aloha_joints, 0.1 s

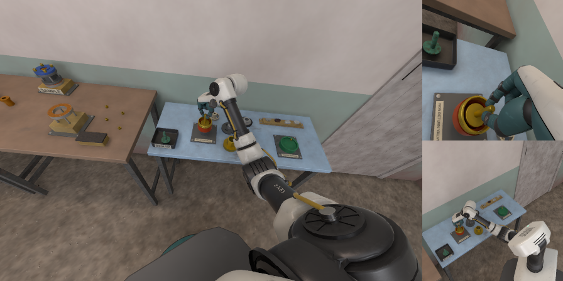R joints 39 23 92 38 -87 -21, 600 -325 130, 0 0 -100, 90 43 0, 1, tips 15 35 124, 17 56 125, 6 45 63, -10 43 55, -22 42 50. Torso joints 218. Base. Head -30 45. Camera 137 -45 655, 49 -35 -80, -49 -87 8
[0.682, 0.406, 1.599, 0.663, -1.525, -0.362, 0.01, 0.015, 0.035, 0.124, 0.017, 0.056, 0.125, 0.006, 0.045, 0.063, -0.010, 0.043, 0.055, -0.022, 0.042, 0.050, 0.218, 0.000, 0.000, 0.000, -0.525, 0.787]

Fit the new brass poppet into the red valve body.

[0.676, 0.402, 1.597, 0.659, -1.516, -0.365, 0.00, 0.017, 0.050, 0.119, 0.019, 0.041, 0.119, 0.006, 0.045, 0.062, -0.010, 0.043, 0.056, -0.022, 0.042, 0.051, 0.218, 0.000, 0.000, 0.000, -0.525, 0.787]
